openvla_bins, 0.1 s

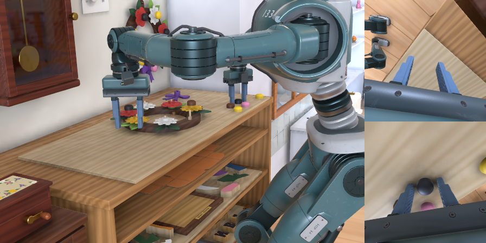R 220 -85 1933, 3 96 28, 87 -17 47, 46. L -134 4 1236, 4 96 28, -100 2 7, 46. Base. Camera 492, -4 -96 -28

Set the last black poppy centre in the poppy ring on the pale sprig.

128 128 128 128 128 128 14 128 128 128 128 128 128 106 128 128 128
